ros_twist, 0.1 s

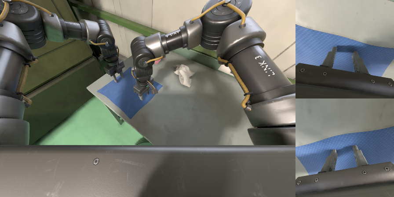R 450 20 20, 0 0 -100, -78 63 0, 43. L 590 197 20, 0 0 -100, 78 -63 0, 43. Base. Head 0 58. Camera 119 0 514, 53 0 -85, 0 -100 0

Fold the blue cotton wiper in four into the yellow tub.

right_twist: {linear: {x: -0.002, y: 0.005, z: -0.022}, angular: {x: 0.00, y: 0.00, z: 0.00}}
right_gripper: {position: 0.043}
left_twist: {linear: {x: 0.002, y: 0.005, z: -0.022}, angular: {x: 0.00, y: 0.00, z: 0.00}}
left_gripper: {position: 0.043}
cmd_vel: {linear: {x: 0.000, y: 0.000}, angular: {z: 0.00}}
head: {pan: 0.00, tilt: 0.00}
